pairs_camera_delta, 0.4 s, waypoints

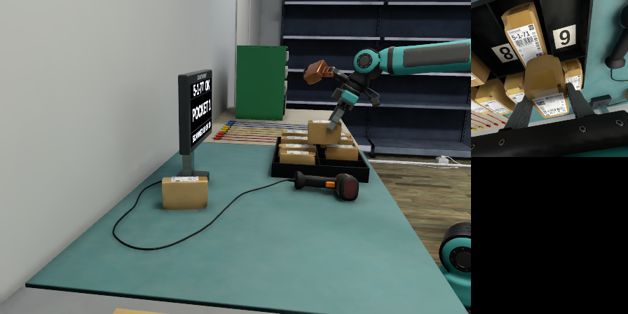R 316 -108 1355, -47 84 28, -15 24 -96, 55. Camera 1219, 2 -97 -26

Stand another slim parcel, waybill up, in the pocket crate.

position x=+76 y=-15 z=+93 rotation rx=+0.4 ry=-0.4 rz=-0.5 grip=-3
